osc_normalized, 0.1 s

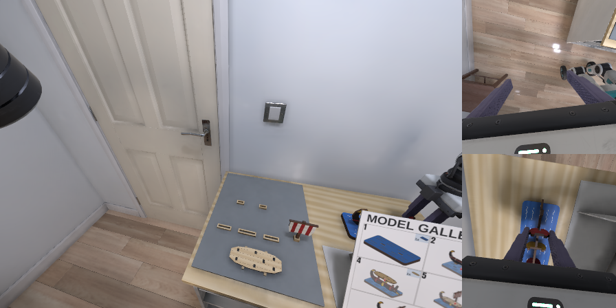R 391 -668 97, 0 0 -100, -93 36 0, 45. L 329 501 368, 0 0 -100, 0 -100 0, 128. Base. Camera 158 -10 593, 82 -9 -57, -11 -99 0

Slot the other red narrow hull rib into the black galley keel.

[0.003, -0.001, -0.010, -0.007, 0.001, -0.001, 0.49, 0.000, 0.000, 0.000, 0.000, 0.000, 0.000, -1.00, 0.000, 0.000, 0.000]
